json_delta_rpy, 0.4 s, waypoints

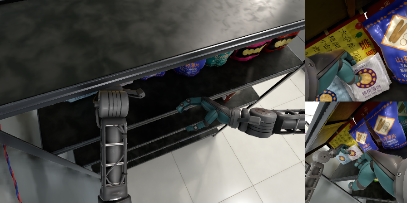R 520 -21 1310, 14 93 -33, 99 -15 0, 58, tips 15 10 124, 21 83 126, 4 83 125, -12 84 122. L 802 112 1308, 49 -19 -85, -85 9 -51, 21, tips 15 -26 124, 21 -62 125, 4 -61 124, -13 -59 122. Base. Camera 394 205 1861, 37 -26 -89, -49 -87 5

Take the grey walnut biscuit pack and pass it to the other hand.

{"right": {"position": {"x": 70.3, "y": 22.6, "z": 32.7}, "rotation": {"roll": 2.7, "pitch": 1.6, "yaw": 0.6}, "grip": 0.61, "thumb": {"thumb_x": 0.1, "thumb_y": 0.3, "thumb_z": 0.1}, "index": {"index_x": 0.0, "index_y": 0.2, "index_z": 0.0}, "middle": {"middle_x": 0.0, "middle_y": 0.2, "middle_z": 0.0}, "ring": {"ring_x": 0.0, "ring_y": -0.6, "ring_z": 0.0}}, "left": {"position": {"x": -47.7, "y": 39.0, "z": 15.3}, "rotation": {"roll": -0.8, "pitch": 1.7, "yaw": -0.4}, "grip": 0.06, "thumb": {"thumb_x": 1.3, "thumb_y": -11.9, "thumb_z": -2.9}, "index": {"index_x": -0.4, "index_y": 6.8, "index_z": -1.9}, "middle": {"middle_x": 0.1, "middle_y": 0.7, "middle_z": 0.2}, "ring": {"ring_x": 1.0, "ring_y": 2.5, "ring_z": 0.2}}, "base": {"forward": -0.2, "left": 0.0, "turn_left": 0.0}}
